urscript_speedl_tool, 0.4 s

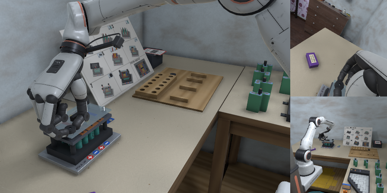R -182 373 555, 9 99 -9, -51 -3 -86, 8, tips 24 43 154, 26 85 155, 9 61 102, -14 57 90, -30 56 82. Base. Camera 469, 0 44 90, 100 0 0

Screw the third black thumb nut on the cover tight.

speedl(in_tool([0.000, 0.000, 0.000, -0.06, -0.03, 0.49]), a=5)
rq_move(255)
set_thumb([0.002, 0.009, -0.002])
set_index([0.002, -0.010, -0.002])
set_middle([0.000, 0.000, -0.013])
set_ring([-0.001, 0.003, -0.013])
set_little([0.001, 0.002, -0.008])
set_base([0.000, 0.000, 0.000])
